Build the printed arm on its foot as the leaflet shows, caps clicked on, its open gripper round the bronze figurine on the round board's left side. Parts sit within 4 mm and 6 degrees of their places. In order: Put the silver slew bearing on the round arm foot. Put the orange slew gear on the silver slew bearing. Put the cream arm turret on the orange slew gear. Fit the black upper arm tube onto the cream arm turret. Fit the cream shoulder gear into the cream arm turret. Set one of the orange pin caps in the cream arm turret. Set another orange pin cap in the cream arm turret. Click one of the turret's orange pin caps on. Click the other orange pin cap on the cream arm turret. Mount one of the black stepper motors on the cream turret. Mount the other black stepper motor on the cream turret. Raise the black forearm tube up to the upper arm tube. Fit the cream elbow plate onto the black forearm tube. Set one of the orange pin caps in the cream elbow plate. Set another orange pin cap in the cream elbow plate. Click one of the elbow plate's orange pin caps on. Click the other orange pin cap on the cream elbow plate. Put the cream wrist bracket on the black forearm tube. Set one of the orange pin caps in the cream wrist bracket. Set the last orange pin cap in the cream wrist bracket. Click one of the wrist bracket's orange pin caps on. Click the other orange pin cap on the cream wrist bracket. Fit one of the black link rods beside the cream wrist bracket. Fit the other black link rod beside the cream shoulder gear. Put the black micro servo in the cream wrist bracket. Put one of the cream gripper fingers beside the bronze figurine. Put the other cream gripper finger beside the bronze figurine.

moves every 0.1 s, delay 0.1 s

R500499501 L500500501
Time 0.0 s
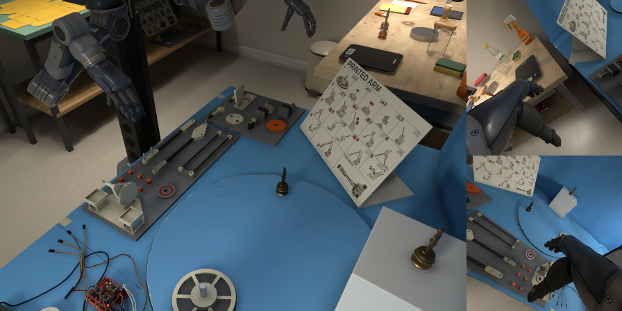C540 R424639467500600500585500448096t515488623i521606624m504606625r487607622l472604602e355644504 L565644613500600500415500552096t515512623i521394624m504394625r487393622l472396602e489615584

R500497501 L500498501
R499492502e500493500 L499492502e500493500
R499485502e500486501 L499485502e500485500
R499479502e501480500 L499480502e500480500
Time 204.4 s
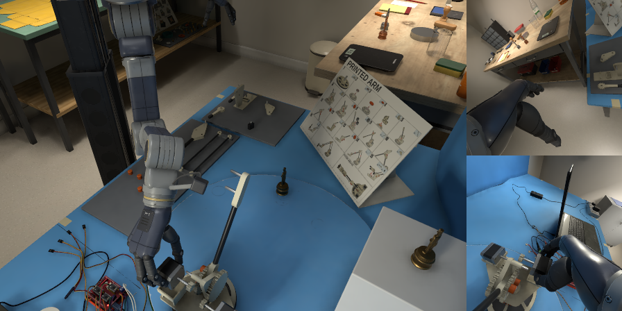C540 R467661352526595485444503417036t516520624i524571625m506572625r490543556l478542551e442649447 L486641630500600500400500493096t515512623i521394624m504394625r487393622l472396602e505578576

hold
hold
R499508501
R499516502
R499514502
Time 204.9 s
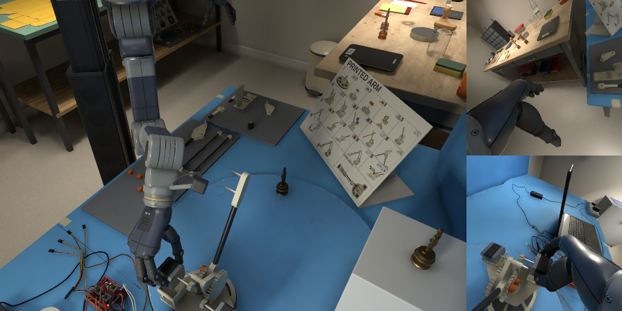C540 R467665353526595486444503417036t516520624i524571625m506572625r490543556l478542551e442650449 L486641630500600500400500493096t515512623i521394624m504394625r487393622l472396602e505578576

R498507501e496502503
hold
hold
R499498501
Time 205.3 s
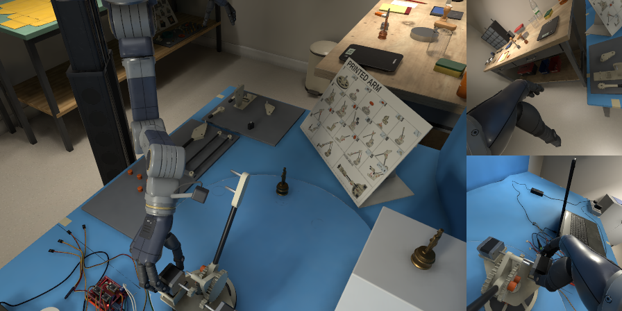C540 R466667353526595485444503417036t516520624i524571625m506572625r490543556l478542551e441651450 L486641630500600500400500493096t515512623i521394624m504394625r487393622l472396602e505578576

hold
hold
R500500501502500502500
R500501501504500504500
R500502500505500505500
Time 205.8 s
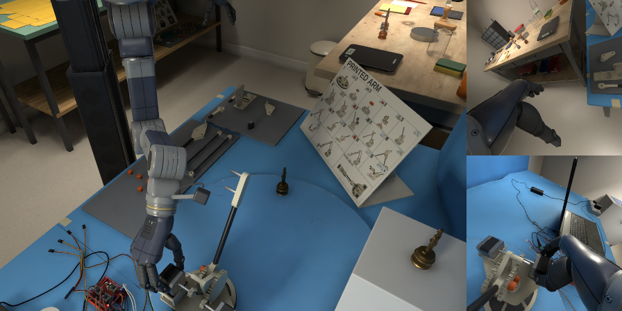C540 R467668353523597488444504417036t516520624i524571625m506572625r490543556l478542551e442650448 L486641631500600500400500493096t515512623i521394624m504394625r487393622l472396602e505578576

R499503500505500505500
R500503500
R500501500
R500500501499500498500
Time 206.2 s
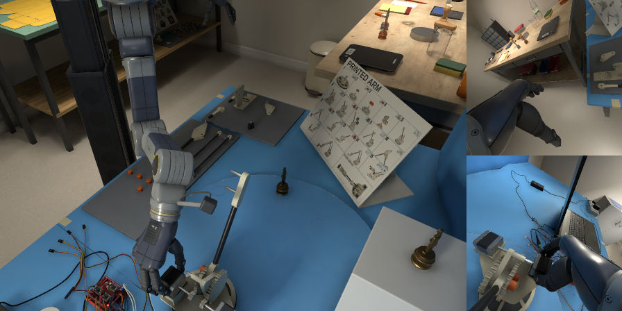C540 R467670353519598493444505418036t516520624i524571625m506572625r490543556l478542551e443649445 L486641630500600500400500493096t515512623i521394624m504394625r487393622l472396602e505578576

R499499502498500496500
R498499502497500496500
R497500502496500495500
R497500502497501495500
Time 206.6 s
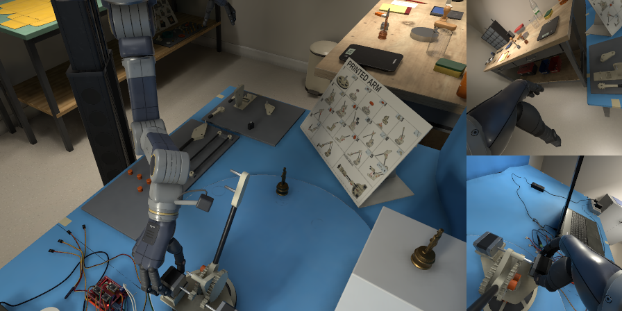C540 R466671353525596489444505417036t515520624i524571625m506572625r490543556l478542551e442650449 L486641630500600500400500493096t515512623i521394624m504394625r487393622l472396602e505578576

R497500502498501497500
R498500502
R498501501
hold
